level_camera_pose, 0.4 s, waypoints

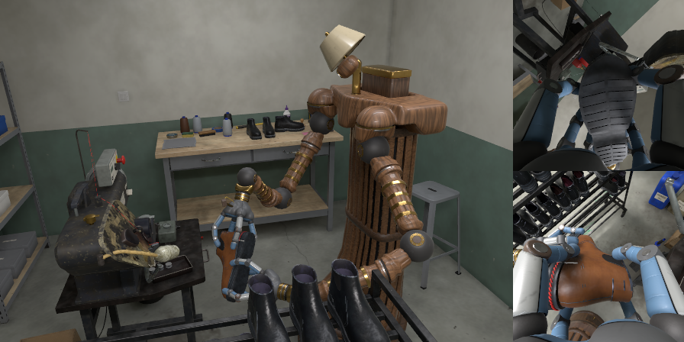R -135 824 1357, -26 78 -57, -27 51 82, 93, tips 0 -59 179, 48 0 180, -1 53 179, -62 1 179. L -109 919 1268, -88 4 48, -48 -1 -88, 96, tips 0 77 178, 39 -7 178, 2 -38 178, -75 12 178. Base. Camera 1823, -1 36 93, 100 4 0
R466706589474578443473551582093t500500500i500500500m500500500r500500500 L473730567412504548452499412096t500500500i500500500m500500500r500500500 B500500500

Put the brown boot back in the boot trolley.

R466706589474578443473551581066t500533489i458501478m501454479r547500483 L473729567412504548452499412081t502465495i461528476m479543471r539465491
